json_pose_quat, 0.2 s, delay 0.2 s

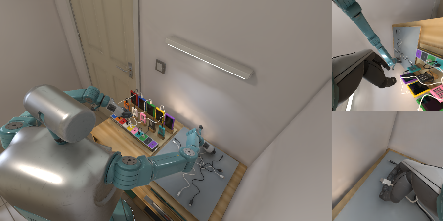R 549 -593 810, 37 -16 -91, -40 -92 0, 9, tips 17 29 106, 18 62 108, 6 43 74. L 436 -68 1104, 66 -43 -61, 54 84 -1, 17, tips 15 -24 124, 16 -69 125, 6 -43 74. Base. Camera -186 -402 1843, 69 13 -71, 28 -96 9
{"right": {"position": [0.549, -0.593, 0.810], "rotation": [0.042, 0.957, -0.200, 0.205], "gripper": 0.009, "thumb": [0.017, 0.029, 0.106], "index": [0.018, 0.062, 0.108], "middle": [0.006, 0.043, 0.074]}, "left": {"position": [0.436, -0.068, 1.104], "rotation": [0.421, 0.253, 0.862, -0.127], "gripper": 0.017, "thumb": [0.015, -0.024, 0.124], "index": [0.016, -0.069, 0.125], "middle": [0.006, -0.043, 0.074]}, "base": [0.000, 0.000, 0.000]}

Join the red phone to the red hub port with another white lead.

{"right": {"position": [0.549, -0.595, 0.807], "rotation": [0.045, 0.957, -0.201, 0.203], "gripper": 0.002, "thumb": [0.017, 0.033, 0.106], "index": [0.018, 0.056, 0.108]}, "left": {"position": [0.436, -0.069, 1.104], "index": [0.015, -0.069, 0.125]}}
